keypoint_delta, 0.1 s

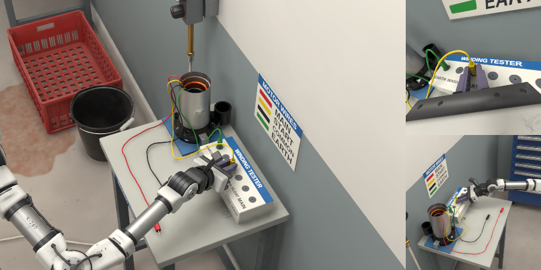R 113 1467 1225, 61 40 68, 75 0 -66, 14. Camera 1547, 2 74 67, 100 -2 0

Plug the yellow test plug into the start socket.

R500500500511500491490500509
